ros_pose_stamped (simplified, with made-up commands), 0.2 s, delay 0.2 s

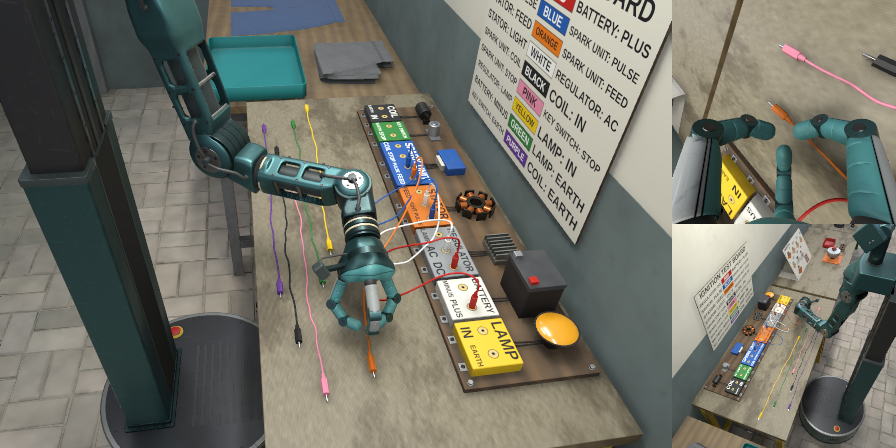R 384 -353 48, 0 -56 -83, 0 83 -56, 23, tips 0 -20 137, 18 10 136, -17 10 137. Base. Camera 233 -894 755, 13 75 -65, 99 -14 3
pose: {position: {x: 0.3844, y: -0.3534, z: 0.0481}, orientation: {x: -0.001, y: -0.956, z: 0.293, w: 0.001}}
gripper: {position: 0.0235}
thumb: {thumb_x: 0.0000, thumb_y: -0.0199, thumb_z: 0.1366}
index: {index_x: 0.0176, index_y: 0.0102, index_z: 0.1364}
middle: {middle_x: -0.0172, middle_y: 0.0099, middle_z: 0.1366}
base: {forward: 0.0000, left: 0.0000, turn_left: 0.000}

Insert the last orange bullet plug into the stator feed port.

pose: {position: {x: 0.3853, y: -0.3722, z: 0.0246}, orientation: {x: -0.005, y: -0.956, z: 0.293, w: 0.002}}
thumb: {thumb_x: 0.0000, thumb_y: -0.0201, thumb_z: 0.1366}
index: {index_x: 0.0185, index_y: 0.0104, index_z: 0.1368}
middle: {middle_x: -0.0172, middle_y: 0.0098, middle_z: 0.1367}
